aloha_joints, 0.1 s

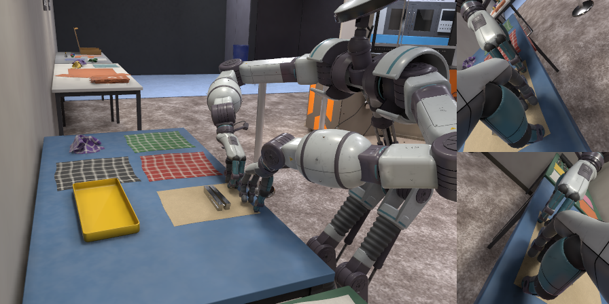R joints 101 60 -96 126 85 -39 -30, 535 -90 874, 14 6 -99, 1 100 6, 38, tips 21 29 153, 30 87 154, 6 88 154. L joints 98 60 -93 126 84 -41 -31, 533 88 874, 14 -6 -99, 0 100 -6, 38, tips 21 -29 153, 30 -87 155, 5 -87 154. Torso joints 453. Base. Camera 1045 1103 1433, -36 -87 -33, -93 37 4
[1.714, 1.040, -1.620, 2.196, 1.471, -0.716, -0.538, 0.32, 0.021, -0.029, 0.153, 0.030, -0.087, 0.155, 0.005, -0.087, 0.154, 1.765, 1.041, -1.679, 2.194, 1.476, -0.687, -0.529, 0.32, 0.021, 0.029, 0.153, 0.030, 0.087, 0.154, 0.006, 0.088, 0.154, 0.453, 0.000, 0.000, 0.000]

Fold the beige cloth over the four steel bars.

[1.713, 1.034, -1.620, 2.189, 1.470, -0.715, -0.538, 0.31, 0.021, -0.029, 0.153, 0.030, -0.087, 0.155, 0.005, -0.087, 0.154, 1.762, 1.039, -1.680, 2.192, 1.473, -0.686, -0.528, 0.32, 0.021, 0.029, 0.153, 0.030, 0.086, 0.154, 0.006, 0.088, 0.154, 0.453, 0.000, 0.000, 0.000]
